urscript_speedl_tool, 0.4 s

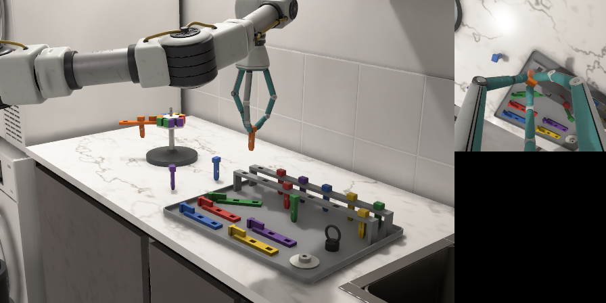R 62 425 1509, 0 100 0, 70 0 -71, 13, tips 0 -11 198, 12 6 199, -12 6 199. Base. Camera 588, 0 31 95, 100 0 0

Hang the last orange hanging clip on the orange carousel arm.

speedl(in_tool([-0.037, -0.224, -0.026, -0.03, 0.01, -0.38]), a=5)
rq_move(255)
set_thumb([0.000, 0.000, 0.000])
set_index([0.000, 0.000, 0.000])
set_middle([0.000, 0.000, 0.000])
set_base([0.000, 0.000, 0.000])
